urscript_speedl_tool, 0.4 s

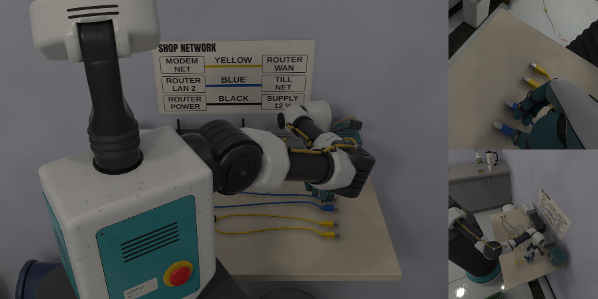R 259 953 1109, 16 96 23, -6 24 -97, 12, tips 15 33 124, 23 60 126, 6 60 125, -10 40 66, -22 39 59. Base. Camera 994, -1 59 81, 100 2 0

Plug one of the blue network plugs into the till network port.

speedl(in_tool([-0.003, 0.003, 0.018, 0.00, -0.01, 0.00]), a=5)
rq_move(223)
set_thumb([0.000, 0.000, 0.000])
set_index([0.000, 0.000, 0.000])
set_middle([0.000, 0.000, 0.000])
set_ring([0.000, 0.000, 0.000])
set_little([0.000, 0.000, 0.000])
set_base([0.000, 0.000, 0.000])
